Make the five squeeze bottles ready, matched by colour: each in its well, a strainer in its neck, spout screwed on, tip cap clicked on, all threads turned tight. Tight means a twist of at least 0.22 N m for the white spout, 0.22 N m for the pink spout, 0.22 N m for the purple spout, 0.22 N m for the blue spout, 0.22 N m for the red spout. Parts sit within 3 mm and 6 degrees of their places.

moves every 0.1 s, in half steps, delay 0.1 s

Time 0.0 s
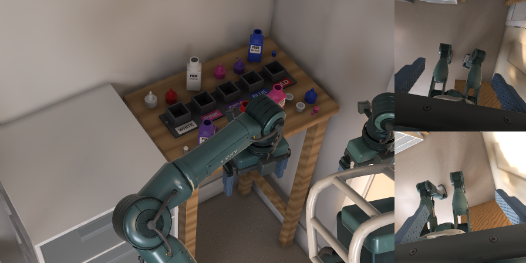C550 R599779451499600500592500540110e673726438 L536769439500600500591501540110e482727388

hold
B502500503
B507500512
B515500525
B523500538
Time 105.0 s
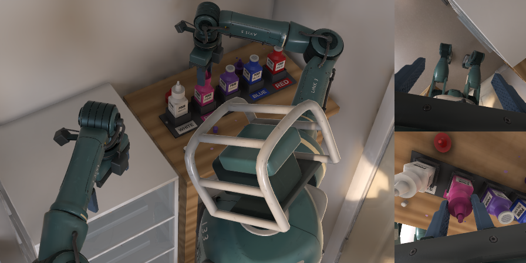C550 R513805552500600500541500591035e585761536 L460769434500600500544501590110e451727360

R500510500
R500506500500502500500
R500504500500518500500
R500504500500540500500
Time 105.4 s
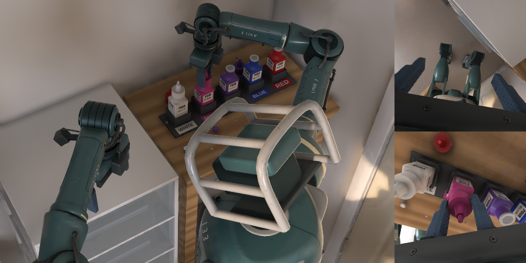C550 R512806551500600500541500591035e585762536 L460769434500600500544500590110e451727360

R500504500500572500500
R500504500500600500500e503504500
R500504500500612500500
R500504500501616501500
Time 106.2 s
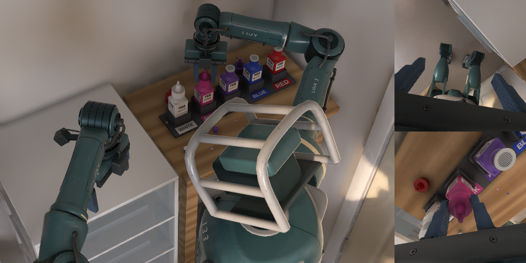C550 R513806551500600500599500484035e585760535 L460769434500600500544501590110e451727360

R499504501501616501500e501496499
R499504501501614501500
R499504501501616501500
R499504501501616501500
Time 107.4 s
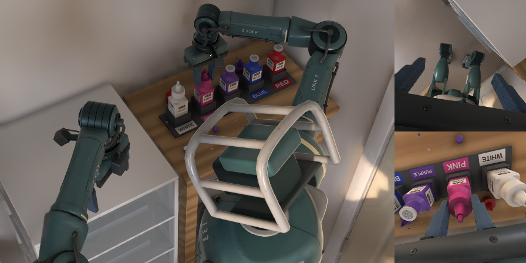C550 R512807551499600500417499445035e585752532 L460769434500600500544500590110e451727360

R500504503501616499500
R500504503503616500500
R500504503503616500500
R501504501501616501500e493472487
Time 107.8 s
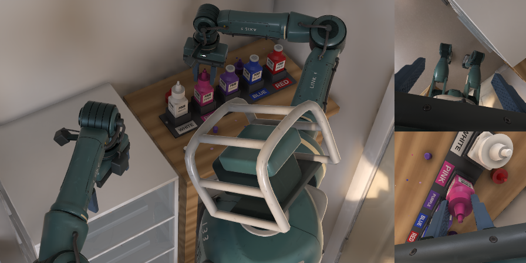C550 R512807551500600500406499535035e584745530 L460769434500600500544501590110e451727360

R500504503500614500500
R500504503500610500500
R501504501501588501500
R500504500501560501500
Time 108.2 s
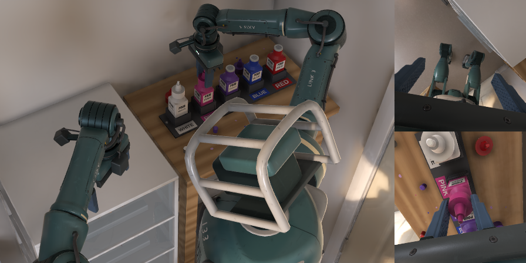C550 R512807551500600500461500592035e582738527 L460769434500600500544501590110e451727360

R500504503500530500500
R500504503500512500500
hold
hold
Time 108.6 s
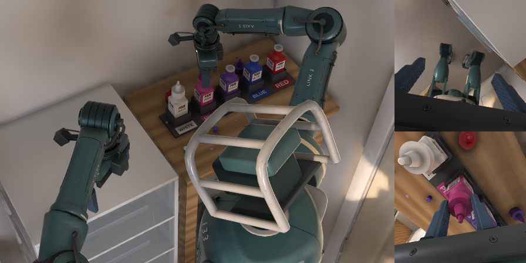C550 R513807551500600500489500599035e580735525 L460769434500600500544501590110e451727360

R500500500
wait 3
R499500501500500500511
hold
hold
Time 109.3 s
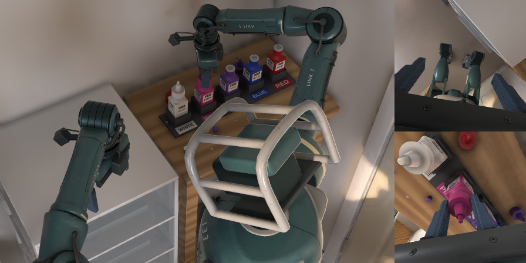C550 R512807551500600500489500599037e581735525 L460769434500600500544501590110e451727360

hold
R500500500500498500500
R500502500500474500500
R501502501500442500500
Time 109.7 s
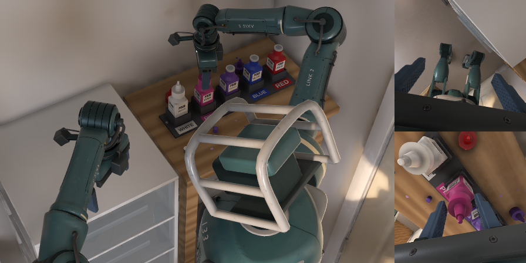C550 R512807552500600500487500599046e580735525 L460769434500600500544501590110e451727360

R500502500500414500500
R500502500500396500500
R500502500499388499500
R500500500499386499500
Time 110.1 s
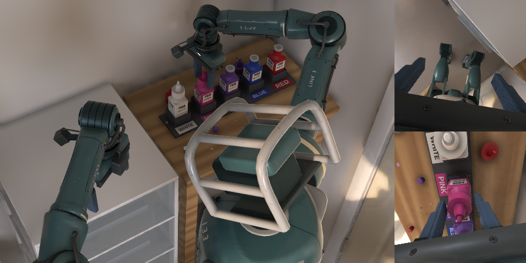C550 R512807552499600500429499571046e583741528 L460769434500600500544501590110e451727360

R500500500500386500500
R500500500500384500500
R500500500501386499500e506534514
R500500500501386499500
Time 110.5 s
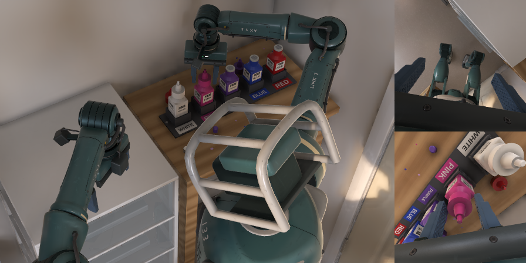C550 R512807552499600500400499495046e584747531 L460769434500600500544501590110e451727360

R500502500499386499500
R500500500499384499500
R500500500499384499500
R500500500500386500500
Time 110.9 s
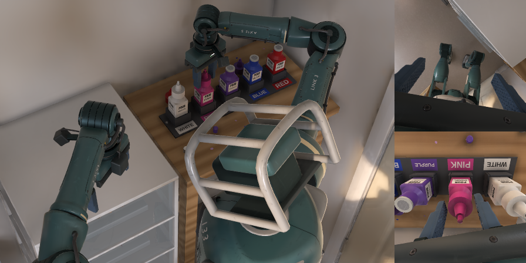C550 R512807552500600500437500422046e585753533 L460769434500600500544501590110e451727360

R500500500500386500500
R500500500499386499500
R500500500499386499500
R500500500500386500500
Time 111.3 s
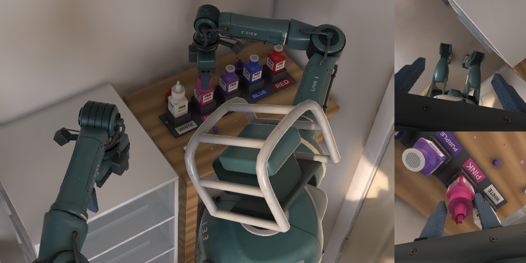C550 R512807552500600500516500401046e585756534 L460769434500600500544501590110e451727360

R500500500500398500500e500518506
R500500500499414499500
R500502500499446499500
R500500500500478500500
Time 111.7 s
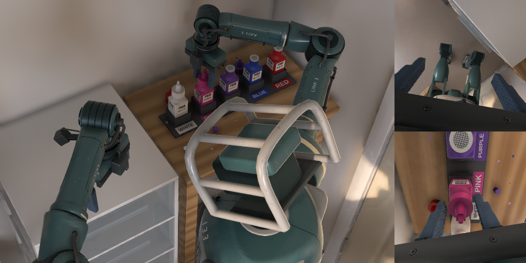C550 R512807552500600500575500434046e585759535 L460769434500600500544501590110e451726360

R500500500
R500500500500500500479
hold
hold
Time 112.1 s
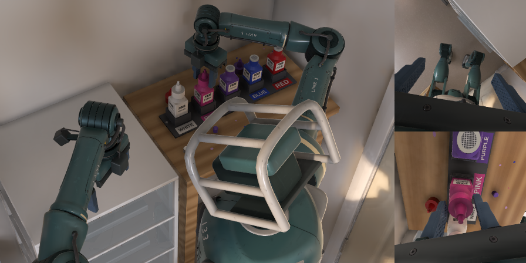C550 R512807552500600500578500437039e585760535 L460769434500600500544501590110e451727360

hold
R500500500500502500500
R500500500500526500500
R500500500501558501500
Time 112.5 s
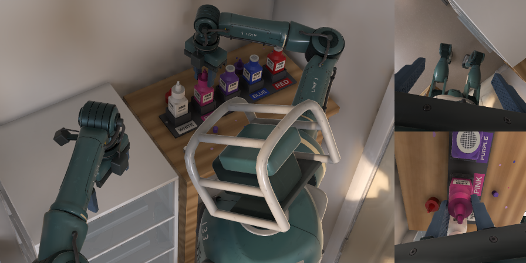C550 R513807552500600500576500435035e585759535 L460769434500600500544501590110e451727360

R500500500501586501500
R499500501501602501500
R499500501501612501500
R499500501501614501500e500492497
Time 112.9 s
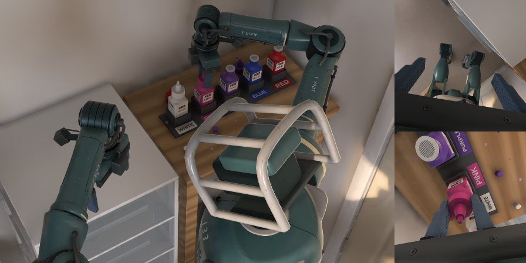C550 R513807551500600500522500402035e585757535 L460769434500600500544501590110e451727360

R499500501501614501500
R499500501501614501500
R499500501503614503500
R499500501503616503500
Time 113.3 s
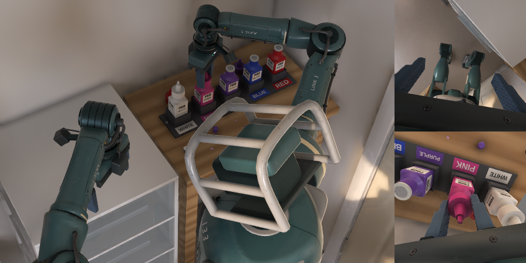C550 R513808551500600499443500418035e585755534 L460769434500600500544501590110e451727360

R499500501501616501500
R499500501501614501500
R499500501503614500500
R499500501503614500500e496476490
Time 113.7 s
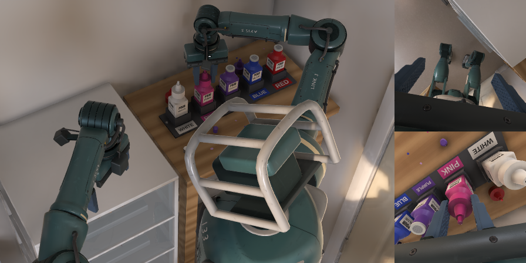C550 R513808551499600500401499488035e585750532 L460769434500600500544501590110e451727360

R499500501501614501500
R499500501501616501500
R499500501501614501500
R499500501501614501500
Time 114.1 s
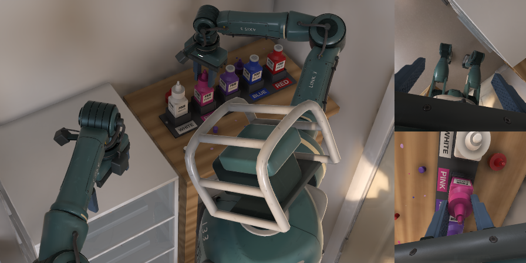C550 R513808551500600500418500557035e583744530 L460769434500600499544501590110e451727360

R499500501501604501500
R499500501503586500500
R499500501503554500500
R500500503501522501500
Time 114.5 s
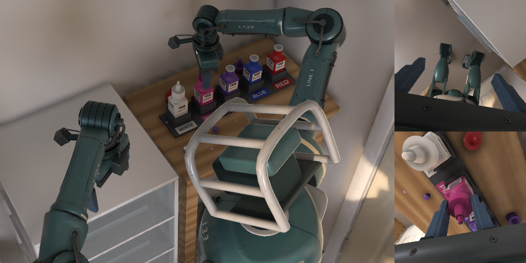C550 R512808551500600500484500599035e581737526 L460769434500600500544501590110e451727360

R500500503501506501500
hold
hold
R499500501503498500511
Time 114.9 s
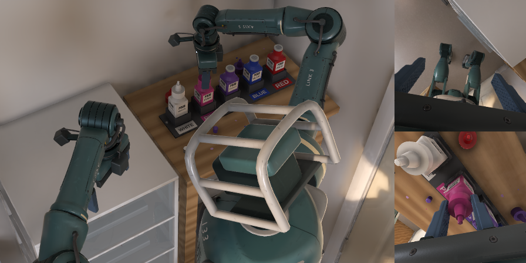C550 R513808551500600499489501599035e580736526 L460769434500600500544501590110e451727360

hold
hold
hold
R500498500500498500500
R500500500500474500500
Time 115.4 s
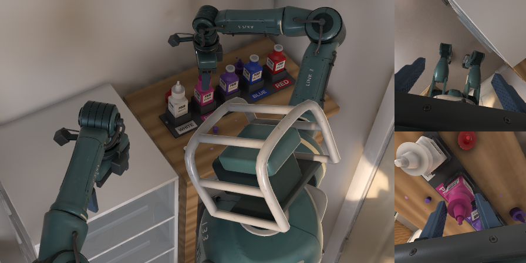C550 R512808552500600500489500599046e580736525 L460769434500600500544501590110e451727360

R500500500500442500500
R501500499500414500500e514534517
R501500499499396499500
R500502500499390499500
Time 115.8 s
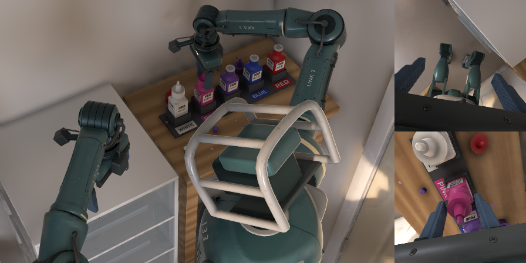C550 R512808552499600501453499588046e582740527 L460769434500600500544501590110e451727360

R500502500499386499500
R500500500500386500500
R500500500500386500500
R500500500500384500500
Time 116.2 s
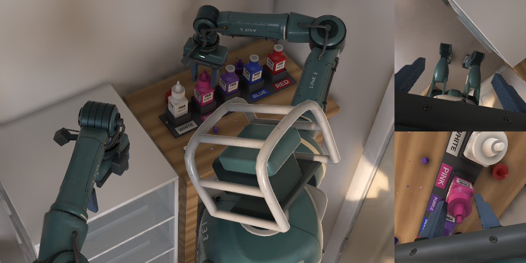C550 R512808552500600500403500526046e584747531 L460769434500600500544501590110e451727360

R500500500499386499500
R500500500499386499500
R500500500500384500500e504528510
R501500501500384500500
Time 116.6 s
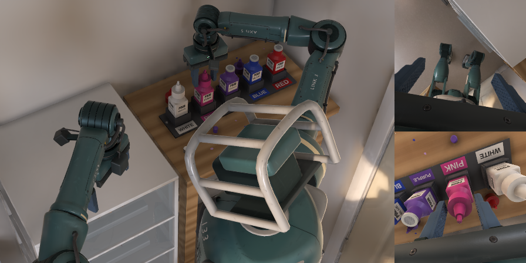C550 R512808552500600500411500455046e585752533 L460769434500600500544501590110e451727360

R500500500500386500500
R500500500500388500500
R500502500499386499500
R500500500500386497500
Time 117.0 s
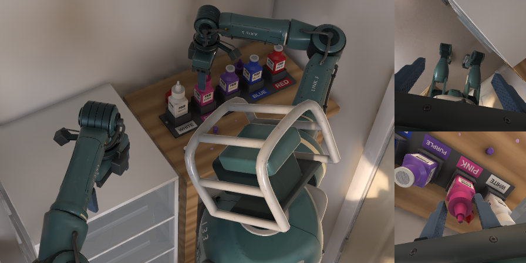C550 R512808552499600500484500401046e586757534 L460769434500600500544501590110e451727360

R500500500500386500500
R500500500500396500500e500520506
R500500500500414500500
R500500500500446500500
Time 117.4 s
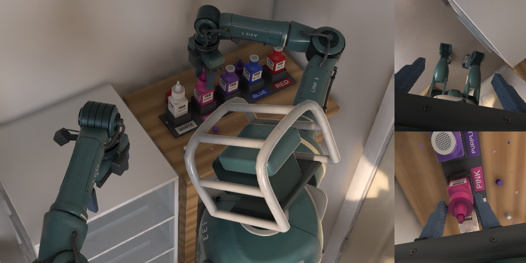C550 R512808552499600500560501420046e586759535 L460769434500600500544501590110e451727360

R500500500500478500500
hold
R500500500500500500479
hold
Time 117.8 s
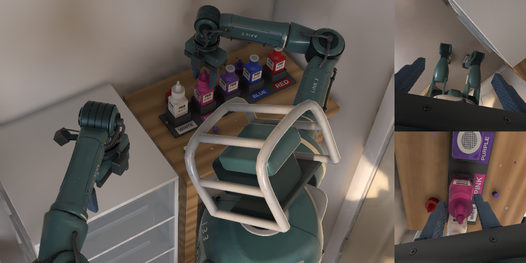C550 R513808552499600501578501437046e586760535 L460769434500600500544501590110e451727360

hold
hold
hold
hold
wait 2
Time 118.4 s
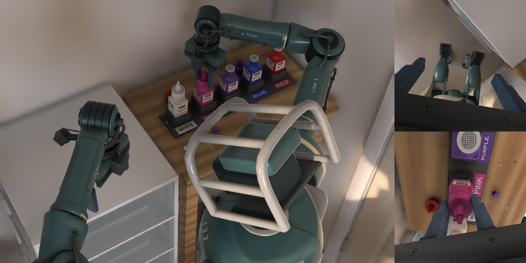C550 R513808552499600501578501437035e586761535 L460769434500600500544501590110e451727360

R500500500500502500500
R500500500500518500500
R500500500500542500500
R499500501500572500500
R499500501500598500500
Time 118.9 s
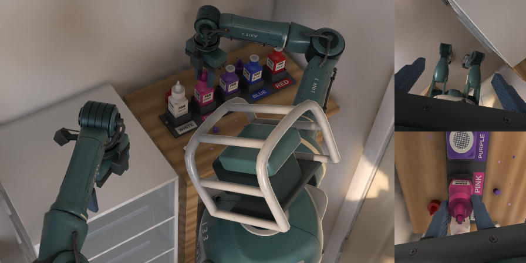C550 R513808552500600500568501427035e586760535 L460769434500600500544501590110e451727360

R499500501501610501500
R499500499501614501500
R497500500503616503500e503494497
R499500501501614501500
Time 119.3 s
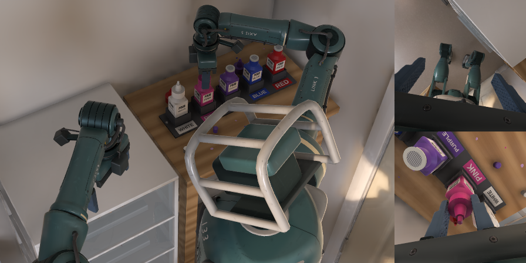C550 R513808552500600500499500400035e585756534 L460769434500600500544501590110e451727360

R499500501501614501500
R499500501501616501500
R500500500501616501500
R500500500501614501500
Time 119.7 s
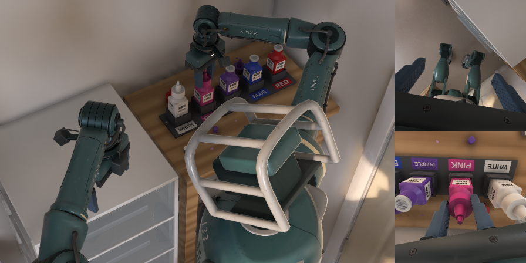C550 R512808552500600500425500434035e585753533 L460769434500600500544501590110e451727360

R499500501501614501500e497480492
R499500501501616501500
R499500501501614501500
R499500501503612500500
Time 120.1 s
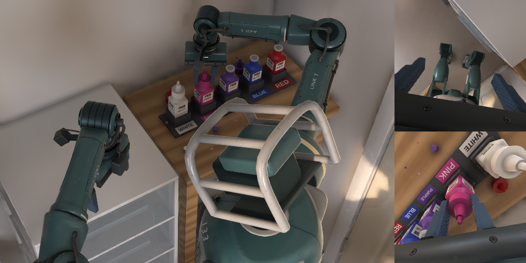C550 R513808551500600500401500512035e584749531 L460769434500600500544501590110e451727360

R499500501503596500500
R499500501501572501500
R499500501501544501500
hold
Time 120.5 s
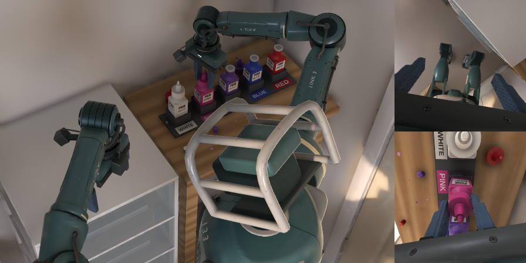C550 R513808551500600500430500571036e583743529 L460769434500600500544501590110e451727360

hold
R497500500499502501512
hold
hold
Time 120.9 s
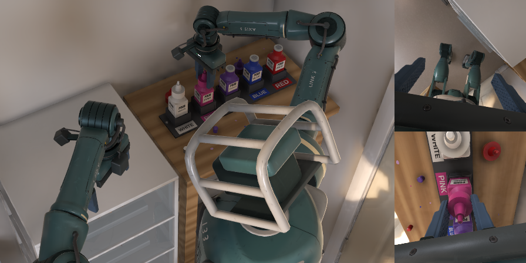C550 R513808552500600500436500576035e583742528 L460769434500600500544501590110e451727360

hold
hold
R500488500e503502500
R500470500501498499500e500494497
